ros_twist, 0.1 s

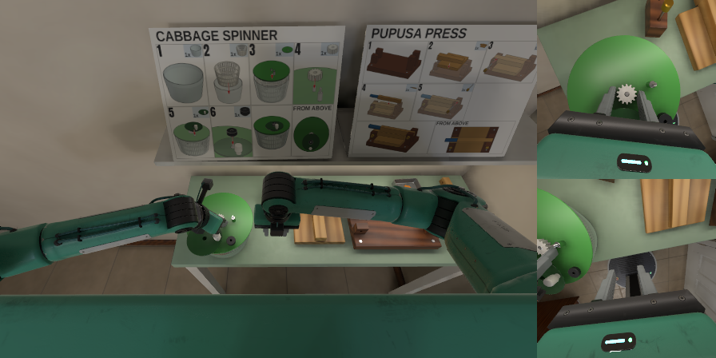R 399 -20 1064, 1 1 -100, -2 -100 -1, 40. L 465 161 1004, 37 -22 -90, -53 -85 0, 40. Base. Head 0 54. Camera 128 1 1702, 58 0 -82, 0 -100 0

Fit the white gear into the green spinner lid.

right_twist: {linear: {x: 0.000, y: 0.000, z: 0.000}, angular: {x: 0.00, y: 0.00, z: 0.00}}
right_gripper: {position: 0.040}
left_twist: {linear: {x: 0.005, y: 0.000, z: 0.102}, angular: {x: -0.01, y: -0.03, z: -0.26}}
left_gripper: {position: 0.040}
cmd_vel: {linear: {x: 0.000, y: 0.000}, angular: {z: 0.00}}
head: {pan: 0.00, tilt: 0.00}
